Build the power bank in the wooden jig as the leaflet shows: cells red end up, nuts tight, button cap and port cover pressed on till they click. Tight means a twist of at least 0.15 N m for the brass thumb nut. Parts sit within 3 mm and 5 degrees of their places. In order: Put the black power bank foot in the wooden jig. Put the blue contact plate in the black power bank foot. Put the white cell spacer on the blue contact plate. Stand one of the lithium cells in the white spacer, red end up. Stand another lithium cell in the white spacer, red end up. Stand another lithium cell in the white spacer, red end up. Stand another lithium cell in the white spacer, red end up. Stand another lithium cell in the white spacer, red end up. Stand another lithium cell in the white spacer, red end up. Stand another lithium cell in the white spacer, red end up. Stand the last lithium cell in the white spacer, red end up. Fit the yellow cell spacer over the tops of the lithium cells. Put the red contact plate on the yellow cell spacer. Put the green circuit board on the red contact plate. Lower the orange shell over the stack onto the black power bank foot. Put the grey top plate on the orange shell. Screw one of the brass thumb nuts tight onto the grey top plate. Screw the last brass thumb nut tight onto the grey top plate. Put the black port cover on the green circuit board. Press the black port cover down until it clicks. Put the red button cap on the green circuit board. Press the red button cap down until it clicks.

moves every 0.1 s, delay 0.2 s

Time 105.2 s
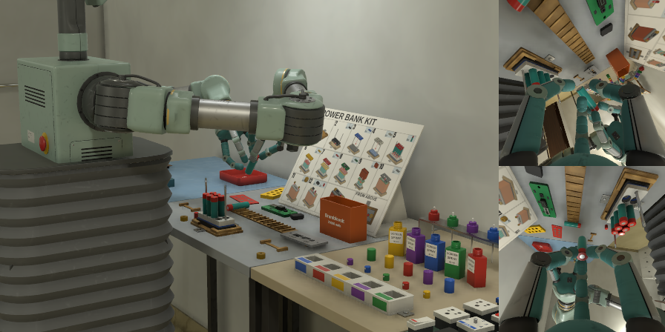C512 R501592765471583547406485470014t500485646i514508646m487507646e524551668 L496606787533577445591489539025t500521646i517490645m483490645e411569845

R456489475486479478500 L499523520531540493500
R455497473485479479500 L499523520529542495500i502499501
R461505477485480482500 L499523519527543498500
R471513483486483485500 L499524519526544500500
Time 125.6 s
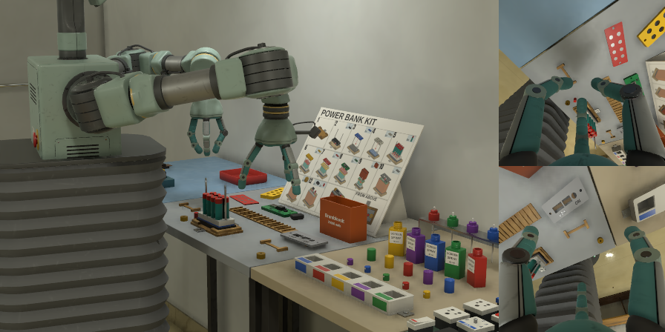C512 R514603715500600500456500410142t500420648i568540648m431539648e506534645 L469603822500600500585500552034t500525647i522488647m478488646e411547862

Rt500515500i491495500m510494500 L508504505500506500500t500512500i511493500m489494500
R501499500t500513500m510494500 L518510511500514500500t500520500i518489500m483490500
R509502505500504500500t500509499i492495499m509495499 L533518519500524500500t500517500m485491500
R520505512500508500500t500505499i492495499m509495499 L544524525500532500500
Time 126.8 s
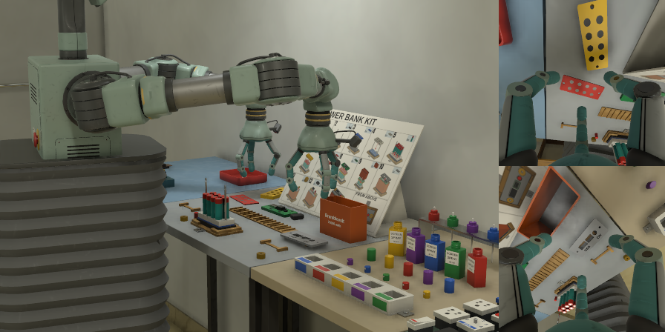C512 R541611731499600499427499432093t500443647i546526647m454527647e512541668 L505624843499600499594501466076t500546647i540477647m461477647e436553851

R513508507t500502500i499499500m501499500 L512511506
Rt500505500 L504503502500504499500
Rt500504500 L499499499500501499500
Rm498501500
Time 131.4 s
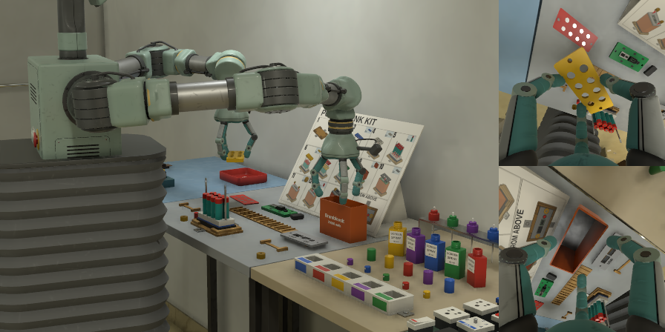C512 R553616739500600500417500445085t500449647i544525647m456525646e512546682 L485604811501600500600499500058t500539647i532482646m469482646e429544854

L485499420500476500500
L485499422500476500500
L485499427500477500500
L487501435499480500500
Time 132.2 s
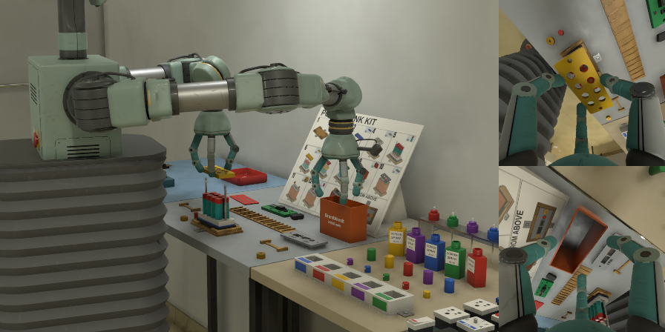C512 R553616738500600500417500445085t500449647i544525647m456525646e512546682 L475605761500600500587500550058t500539647i532482646m469482646e458551830

L499499499
hold
hold
hold
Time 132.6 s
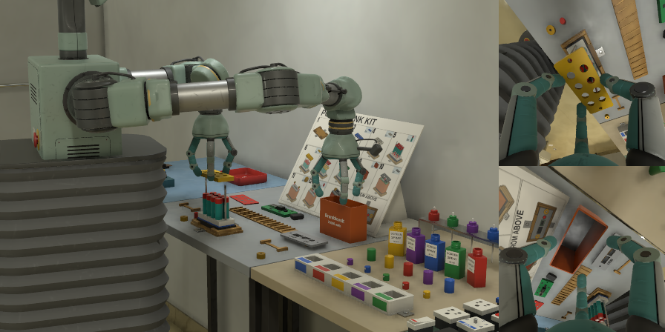C512 R553616739500600500417500445085t500449647i544525647m456525646e512546682 L475606758500600499585500553058t500539647i532482646m469482646e460553826

hold
hold
L499499501
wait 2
L499499500
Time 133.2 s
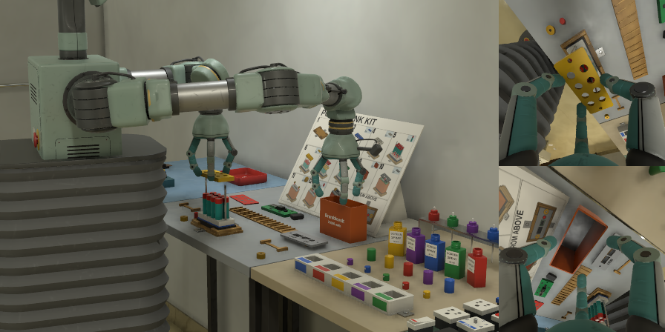C512 R553616739500600500417500445085t500449647i544525647m456525646e512546682 L475607758500600499585500553058t500539647i532482646m469482646e460553826

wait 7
L498502500501500500500
L498505501501501499500
hold
L499503500
L499504500
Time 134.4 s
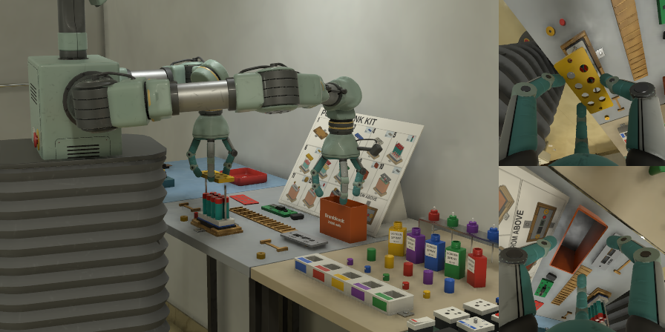C512 R553616739500600500417500445085t500449647i544525647m456525646e512546682 L475608759501600500585499552058t500539647i532482646m469482646e460554827

L499507499
L498506500
hold
hold
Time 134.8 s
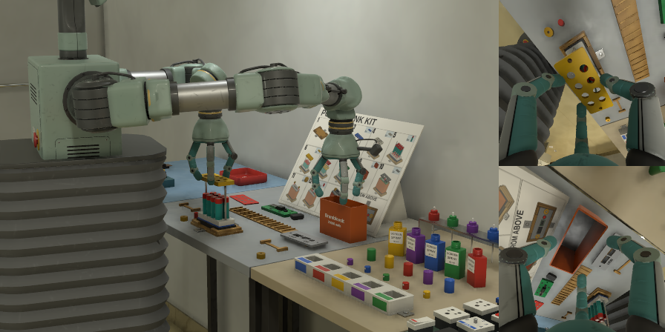C512 R553616739500600500417500445085t500449647i544525647m456525646e512546682 L475610759501600500585499552058t500539647i532482646m469482646e460555827

L499499500
hold
L499501500
L499509500
L499519500
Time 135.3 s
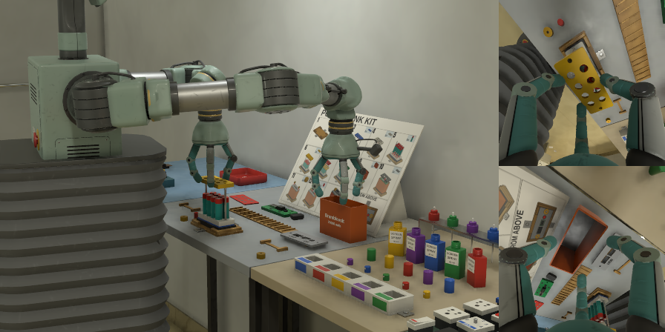C512 R553616739500600500417500445085t500449647i544525647m456525646e512546682 L475611759501600500585499552058t500539647i532482646m469482646e460556827

L499524500
L499523499
L499514500
Lt500493499i499504500m501504500
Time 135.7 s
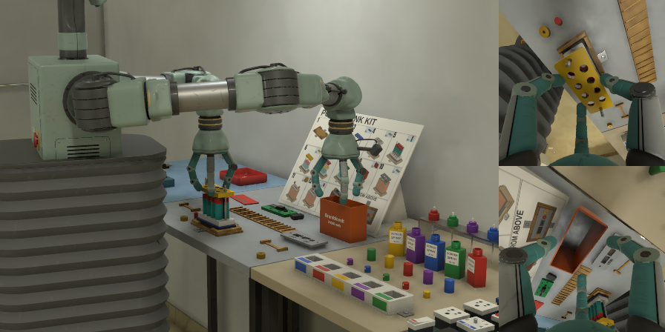C512 R553616739500600500417500445085t500449647i544525647m456525646e512546682 L475617759501600500585499552058t500539647i532482646m469482646e460559827

Lt500498500i500501500m500502500
Lt500501500i501500500m499500500
Lt500502500i502499500m498499500
Lt500503500i503499500m497498500
Lt500504500i504498500m496498500
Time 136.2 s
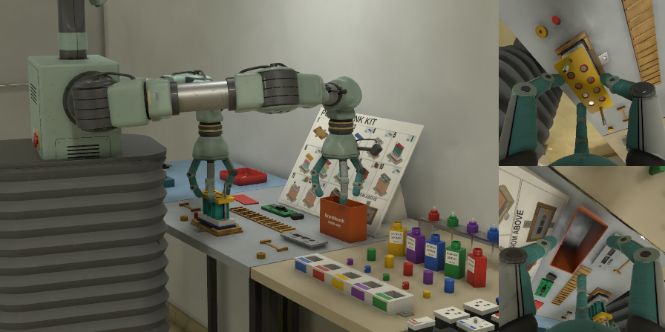C512 R553616739500600500417500445085t500449647i544525647m456525646e512546682 L475620759501600500585499552062t500541647i533481646m468481646e459562827

Lt500505500i506497500m493497500
Lt500503499
hold
hold
hold
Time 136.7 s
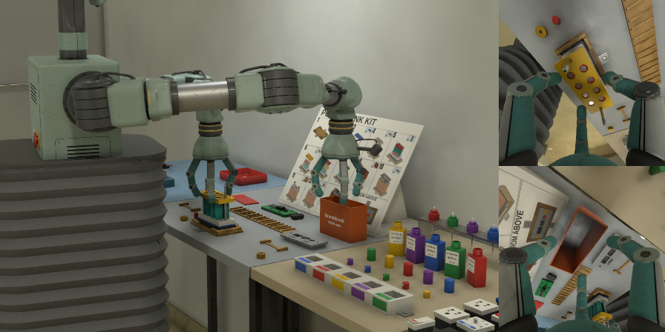C512 R553616739500600500417500445085t500449647i544525647m456525646e512546682 L475620759501600500585499552073t500546647i538478646m463478646e459562827

hold
L498490502t500500501
L496481507
L493471519
L488469532
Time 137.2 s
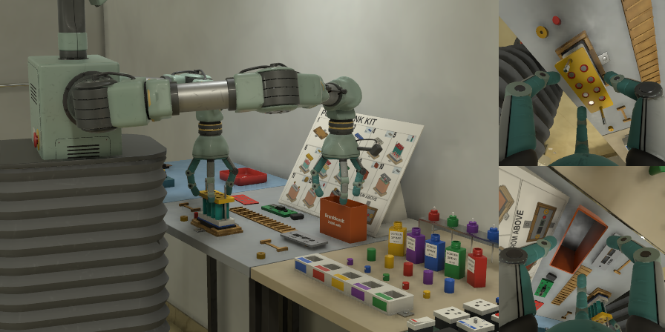C512 R553616739500600500417500445085t500449647i544525647m456525646e512546682 L475619759501600500585499552075t500546646i539477646m461477646e459562827

L484468546
L481470555
L479477561500499501500
L478485564
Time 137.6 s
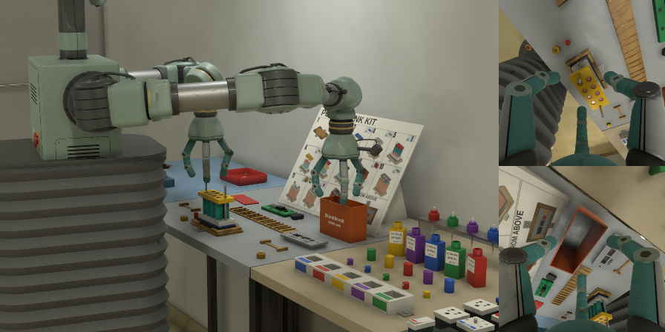C512 R553616738500600500417500445085t500449647i544525647m456525646e512546682 L471608771501600500585499552075t500546647i539477646m461477646e453554836

L478493565
L478496564
L480498558
L482499551e446494522
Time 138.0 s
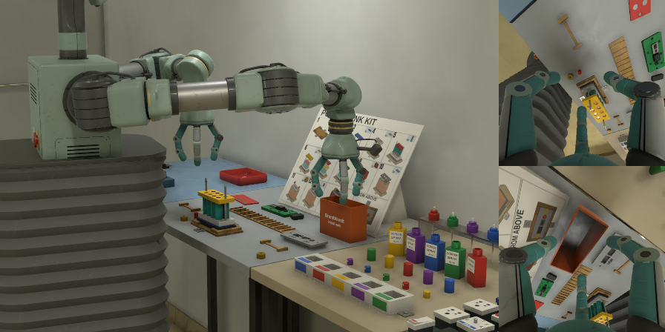C512 R553616739500600500417500445085t500449647i544525647m456525646e512546682 L464603794500600500585500553075t500546647i539477646m461477646e432549853

L487499539
L490499528
L494500514
hold
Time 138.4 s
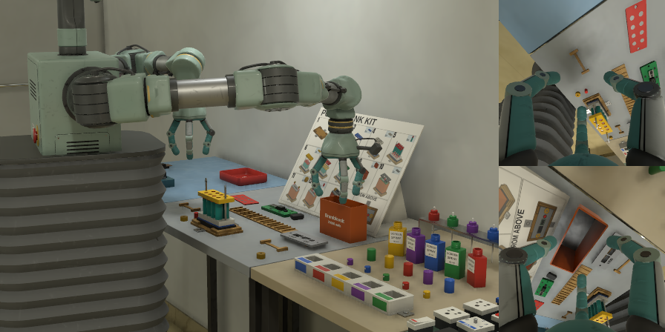C512 R553616739500600500416500445085t500449647i544525647m456525646e512545682 L457603813500600500585500553075t500546647i539477646m461477646e408547863

L500498500
hold
hold
hold
hold
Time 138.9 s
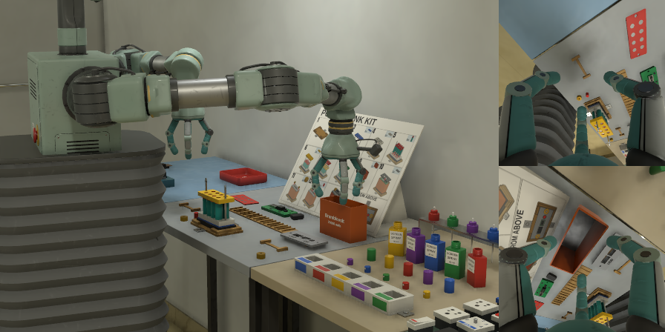C512 R553616739500600500417500445085t500449647i544525647m456525646e512545682 L457603815500600500585500553075t500546647i539477646m461477646e406547864

L499498498
L500498497
hold
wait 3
Lt500505501i505497502m495497502
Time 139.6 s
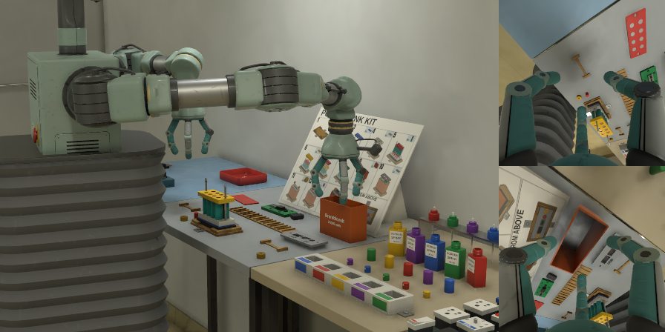C512 R553616739500600500417500445085t500449647i544525647m456525646e512545682 L457603814500600500585500553075t500546647i539477646m461477646e407547863

Lt500517503i515491503m485491503
Lt500526502i525486502m475486502
Lt500529499i526485499m474485499
Lt500521497i518489497m481489497
hold
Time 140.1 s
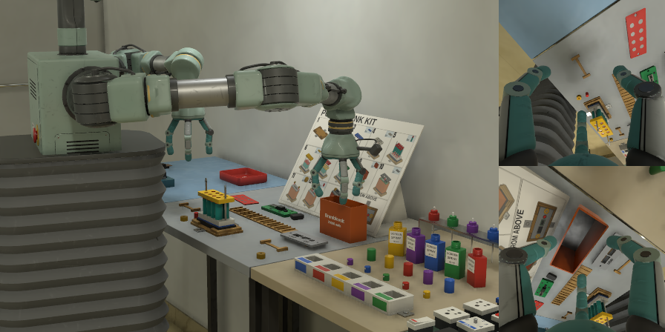C512 R553616739500600500417500445085t500449647i544525647m456525646e512545682 L457603814500600500585500553117t500566650i557467650m443467650e407547863

hold
hold
L502501501500497500500t500494500i497502500m503502500
L505504503500493500500t500487500i490506500m510506500
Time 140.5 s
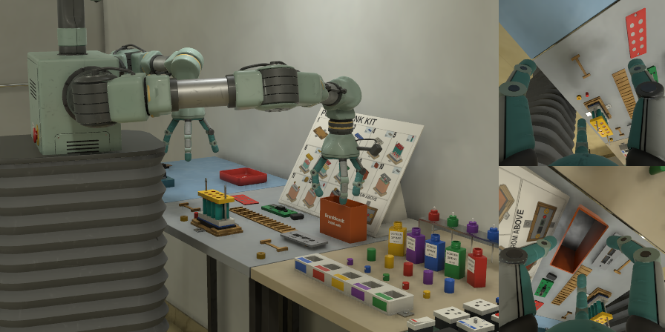C512 R553616739500600500417500445085t500449647i544525647m456525646e512545682 L457603814500600500585500553142t500582647i570459647m429459647e407547863

L509507506500488500500i490506500m510506500
L512509508501485500500t500491499i491506499m509505499
L515511510501482500500t500494500i491506500m509505500
L517514512500479500500t500495500i490506500m510506500
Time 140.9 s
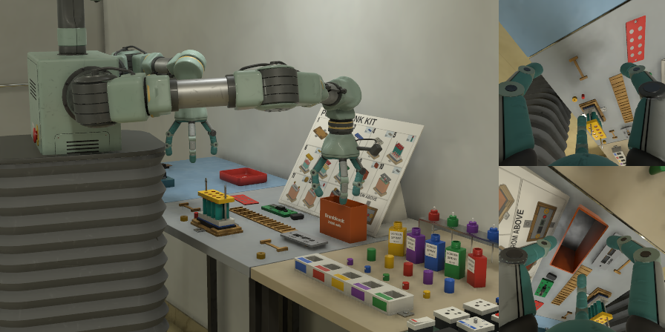C512 R553616739500600500417500445085t500449647i544525647m456525646e512545682 L459605816500600500580500561125t500570647i561465647m439465647e407548863

L520516514500475500500t500495500i489506500m511506500
L521518515500473500500t500494500i490506500m510506500
L523519516501472500500t500493500i490506500m510506500
L524519516501471499500t500492500i490506499m510506500
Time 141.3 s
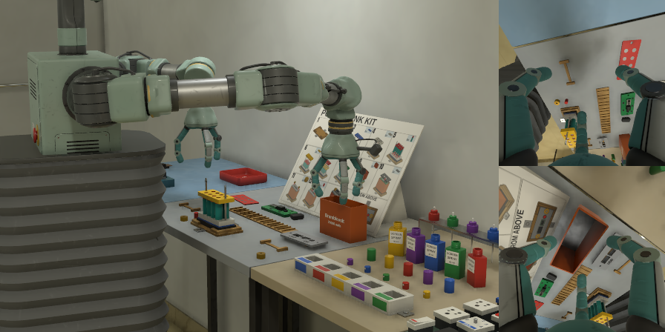C512 R553616739500600500417500445085t500449647i544525647m456525646e512545682 L467612822499600500557500582099t500562647i548473647m452472647e410552863

L524519516500471499500t500492499i490506495m510506496
L523519516500471499500t500491500i496502500m506503499
L523519516500471499500t500491500i496502497m505503496
L523518516501471499500t500490498i498501498
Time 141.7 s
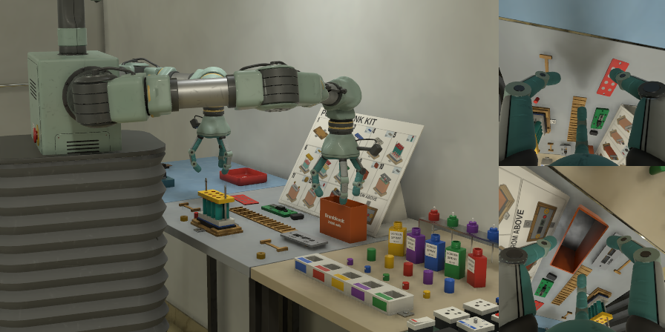C512 R553616739500600500417500445085t500449647i544525647m456525646e512545682 L474618827500600500529500596077t500554646i537479644m462478645e413556862

L523518516501472500500t500499500i496502498m503502499
L522518516501473500500t500496500i493504497m507504497
L521517514500474500500t500496497i501500500m500499500
L518516513500477499500t500493499i498501499m503501499
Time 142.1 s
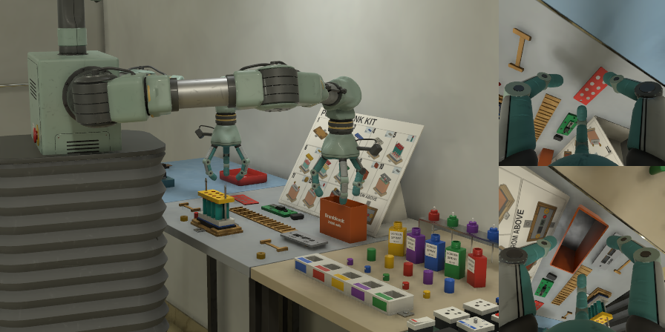C512 R553616739500600500417500445085t500449647i544525647m456525646e512545682 L483625833499600500493500600067t500546646i534480642m466480643e417562860

L515513510500480499500t500497496i503498500m496498500
L511511508501484499500t500499500i499501499m501501499
L508510505501489500500t500496500i495503499m504503499
L505509503501494500500t500500499i502499501m498499501
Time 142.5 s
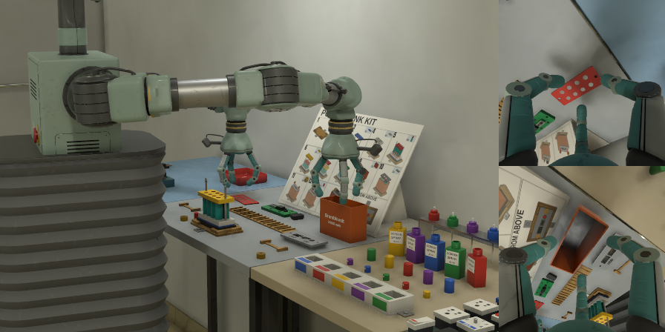C512 R553616739500600500417500445085t500449647i544525647m456525646e512545682 L490632839500600500463500593061t500540643i533481641m467481642e422567857

Li503498501m497498501
hold
hold
hold
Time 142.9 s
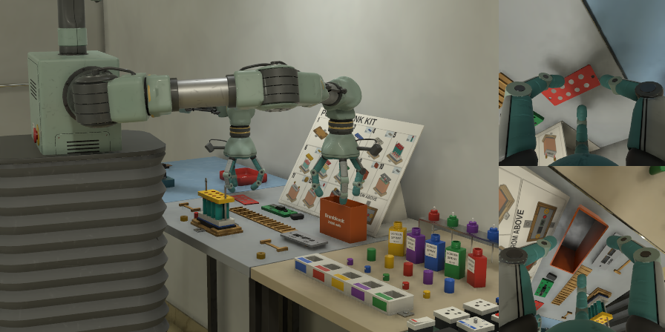C512 R553616739500600500417500445085t500449647i544525647m456525646e512545682 L492634840500600501458499591063t500540642i534480642m466480642e423568856

L500508499
L500517500500499500500
L501522500
L501519500
L500512500
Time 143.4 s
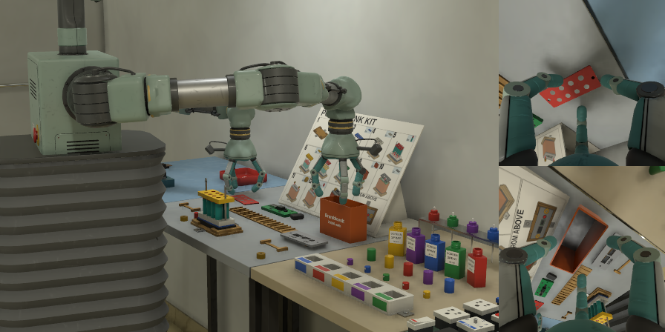C512 R553616739500600500417500445085t500449647i544525647m456525646e512545682 L492637840500600500458499591063t500540642i534480642m466480642e423570855

L499508500t500498498i496502495m503502495
L499509500t500492494i489506491m509506491
L499509499t500489494i498501500m501501500
L499508498t500495499i497502500m503502500
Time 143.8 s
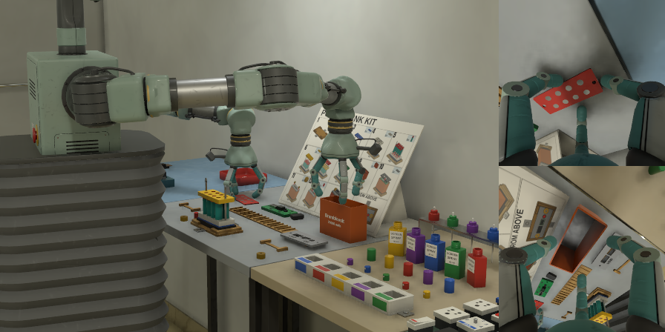C512 R553616738500600500417500445085t500449647i544525647m456525646e512545682 L492641840500600501458499591060t500539640i533481639m468481639e424572854

Lt500498501i497501501m502501501
L498506498499500500500
Li497500499m502500499
Lt500498498i496501498m503501498
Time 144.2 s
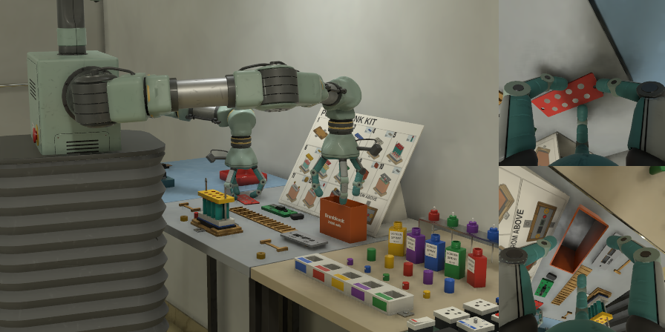C512 R553616739500600500417500445085t500449647i544525647m456525646e512545682 L492642840500600501458499591048t500532637i529485637m472485637e424573854

Lt500497498
hold
L498504498
L498500498
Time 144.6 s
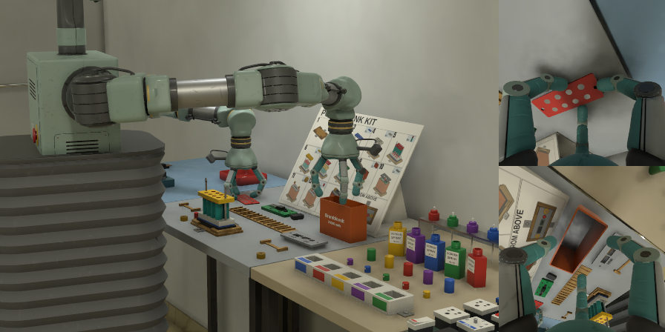C512 R553616739500600500417500445085t500449647i544525647m456525646e512545682 L492643840500600500457500590049t500533635i529485635m472485635e424573854

L498496498
L498492499
L498487498t500499500m504500499
L497477493
L495467485
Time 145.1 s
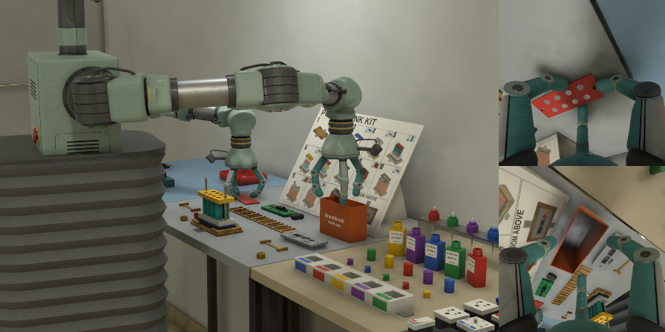C512 R553616739500600500417500445085t500449647i544525647m456525646e512545682 L492642840500600500458500591048t500531635i528485636m471485636e423573854

L493456473500499500500
L490449462500498500500
L489444453500497500500
L487444448500497500500
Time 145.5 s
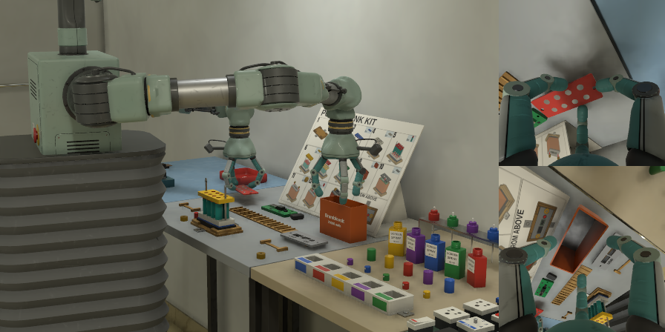C512 R553616739500600500417500445085t500449647i544525647m456525646e512545682 L491630834500600500457500590048t500531635i528485636m472485636e423566856

L485450442500497500500i496501498
L483459436500497501500
L482473430499497501500
L482485426499497501500
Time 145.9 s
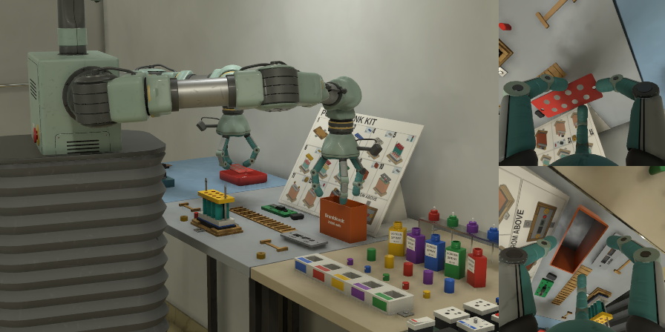C512 R553616739500600500417500445085t500449647i544525647m456525646e512545682 L487613819501600500454500589048t500531635i528485636m472485636e427560855

L481495424
L480498425500497500500
L481500429
L483501437499497500500
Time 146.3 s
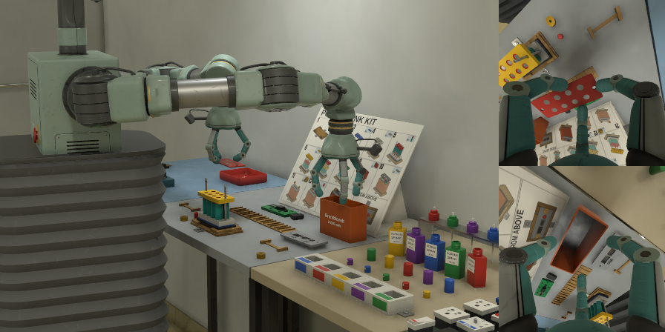C512 R553616739500600500417500445085t500449647i544525647m456525646e512545682 L480606790500600500451500587048t500531635i528485635m472485636e443560845

L487503451
L491505467
L495505483m505500499
hold
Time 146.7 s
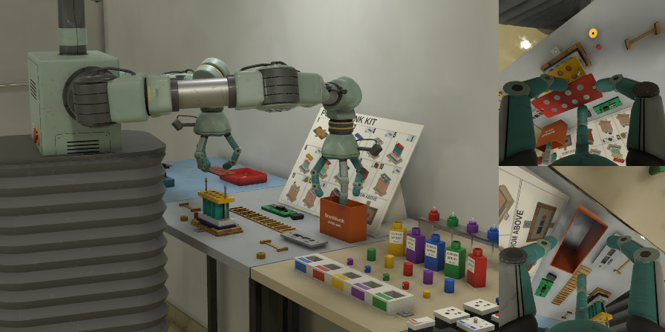C512 R553616738500600500417500445085t500449647i544525647m456525646e512545682 L474607769500600500448500585048t500531635i528485635m472485636e454564833

hold
Lm504501498
hold
hold
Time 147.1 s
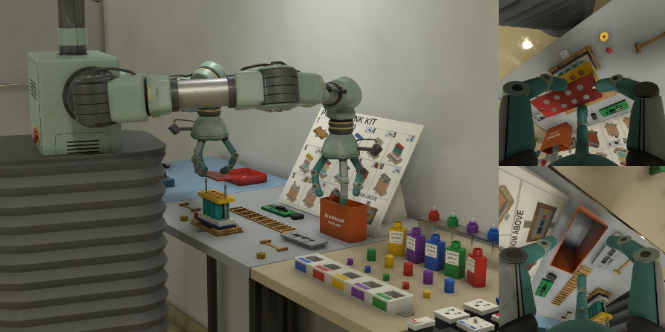C512 R553616739500600500417500445085t500449647i544525647m456525646e512545682 L474609766500600500448500585048t500531635i529485635m472484636e455565831

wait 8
Lm504501499
L498500500500499500500
L498502500501498500500
L497504500501496500500
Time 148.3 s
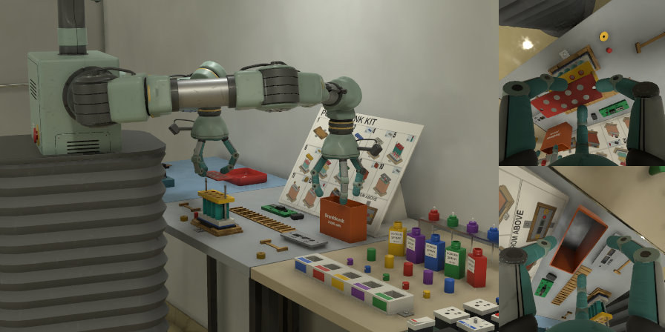C512 R553616739500600500417500445085t500449647i544525647m456525646e512545682 L474609766500600499448500585048t500531635i528485635m472484636e455565831

L497505500501496500500
L498504500501496500500
hold
L499502500
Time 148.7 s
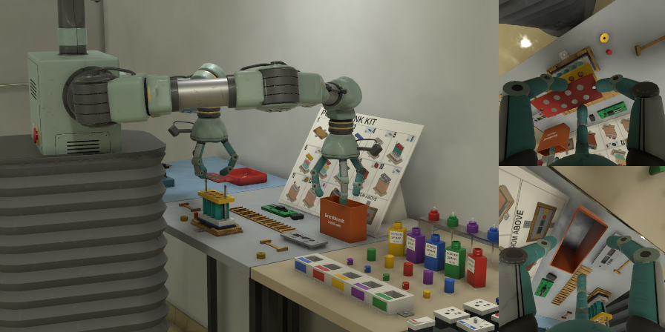C512 R553616739500600500417500445085t500449647i544525647m456525646e512545682 L473610766500600500445500583048t500531635i528485635m472484636e455567831

L498505500
L498507500
L499505500
L499501499500500500500
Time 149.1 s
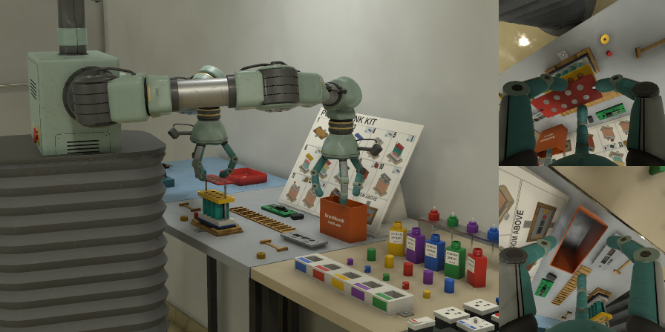C512 R553616739500600500417500445085t500449647i544525647m456525646e512545682 L473612766500600501443499582048t500531635i528485635m472484636e455567831

hold
L499499499
hold
L499502500
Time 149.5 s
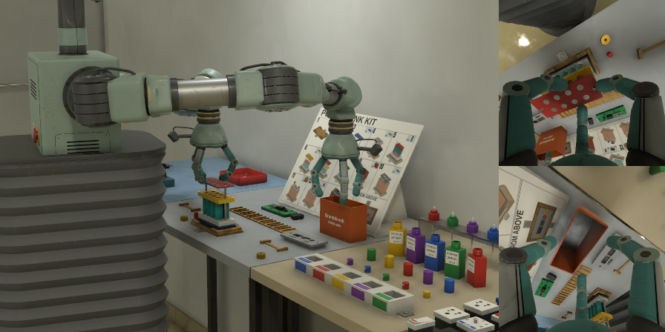C512 R553616739500600500417500445085t500449647i544525647m456525646e512545682 L473613766499600501443499582048t500531635i528485635m472484636e454569831

L499509500
L499516500
L499518500
L499514500
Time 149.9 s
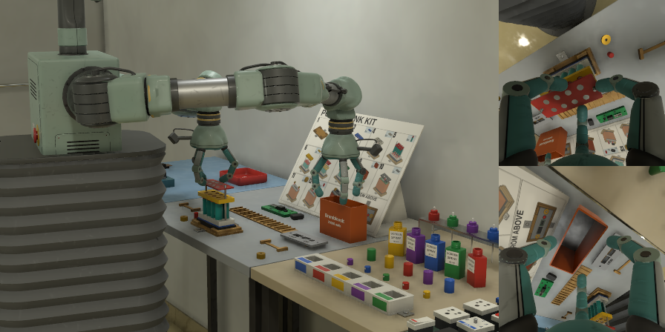C512 R553616739500600500417500445085t500449647i544525647m456525646e512545682 L473615766499600501443499582048t500531635i528485635m472484636e454569831

L499507500
Li498501499m502501499
L499497500i499500500m501500500
L499496499t500501501i501499502m499499502
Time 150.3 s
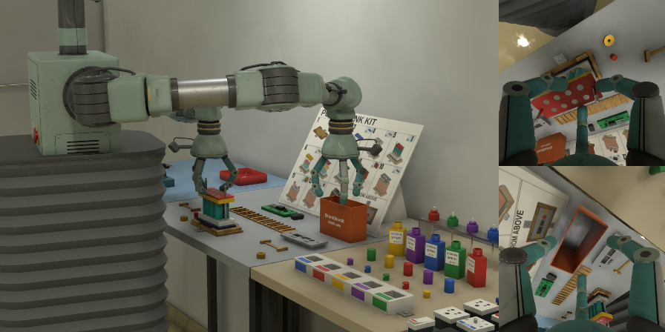C512 R553616739500600500417500445085t500449647i544525647m456525646e512545682 L473620766499600501443499582048t500531635i528485635m472484636e453573831

Lt500503504i503498504m497498504
Lt500505506i504498506m496498506
L499498500t500507506i504497505m496497504
hold
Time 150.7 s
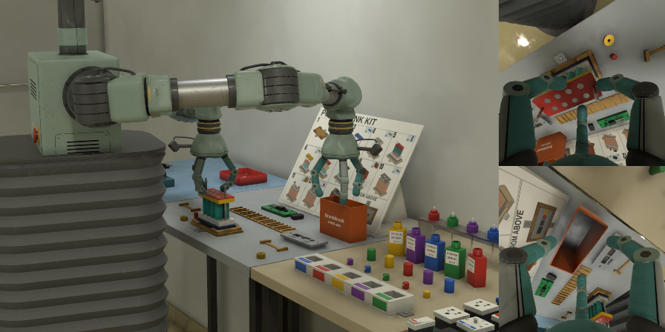C512 R553616739500600500417500445085t500449647i544525647m456525646e512545682 L473619766499600501443499582054t500534639i531483639m469483639e453573831

Lt500504501i502498501m498498501
hold
L499494500i501499500
L499484500
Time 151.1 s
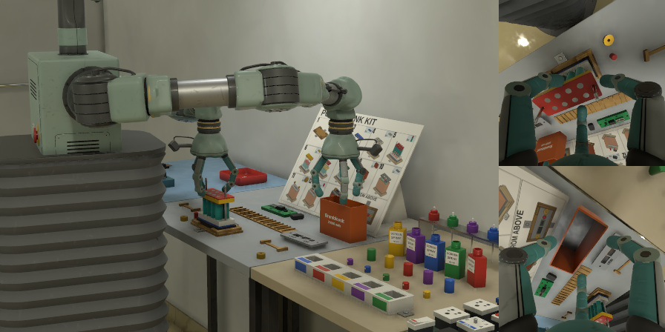C512 R553616739500600500417500445085t500449647i544525647m456525646e512545682 L473619766499600501443499582062t500539642i534481642m466480642e453573831

L501471501500502500500
L505460503500507500500
L516459511500516500500t500496497i494503491m506504491
L533469523500529500500t500488492i490506491m510506491
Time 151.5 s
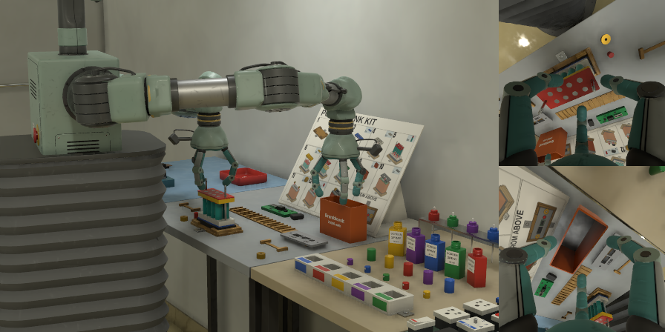C512 R553616739500600500417500445085t500449647i544525647m456525646e512545682 L474611767499600501445499584063t500540642i534480642m466480642e454567831

L548483534500540501500t500488491i490505492m510506492
L557495541499547501500t500492494i491505497m509505497
L558506541499549500500
L556518540499549499500t500498499
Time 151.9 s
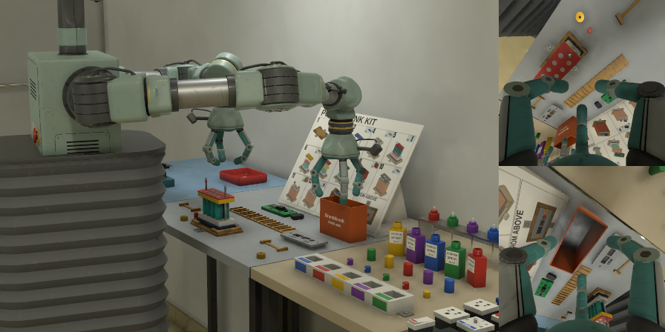C512 R553616739500600500417500445085t500449647i544525647m456525646e512545682 L489604777499600501485499599039t500527633i524486633m476487633e453554835

L550532536500549499500t500496500
L544545531500549499500t500505502i497502499m503502499
L536552525500548499500t500497500i499500500m500500499
L530553521500544499500i501500500m499500500
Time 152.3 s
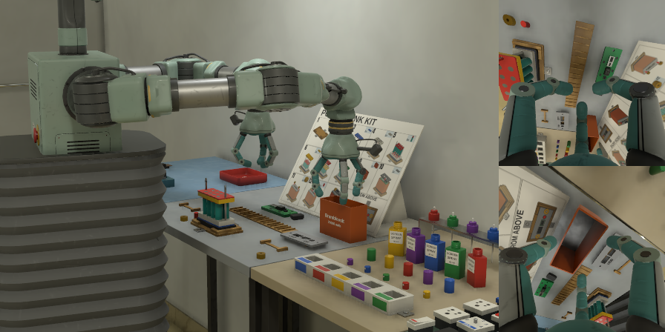C512 R553616739500600500417500445085t500449647i544525647m456525646e512545682 L508613790499600500543500590031t500526633i520489632m481489633e453552835

L523546516500537499500i501499501
L515537511500526499500i501500500
L508525506500516499500
hold
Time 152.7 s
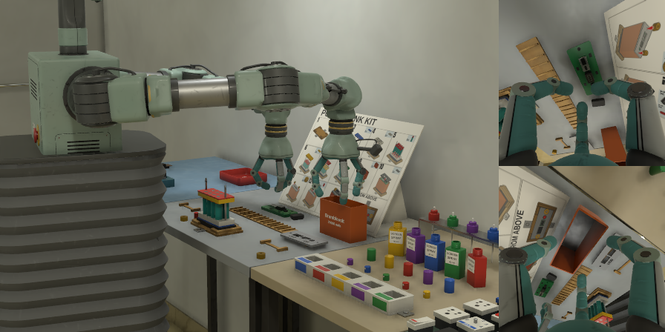C512 R553616739500600500417500445085t500449647i544525647m456525646e512545682 L517629797499600500577501563030t500523633i520489633m480489632e456558832

hold
hold
hold
L499499499
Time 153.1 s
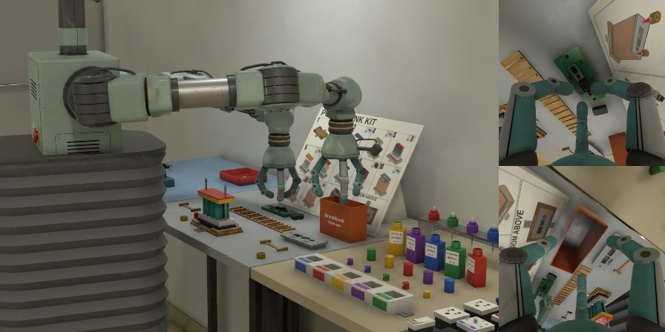C512 R553616739500600500417500445085t500449647i544525647m456525646e512545682 L518634798500600500583500555030t500523633i520489632m480489632e457562830

L499503499
L499511499
L498517499
L498519499499500500500
L498515499
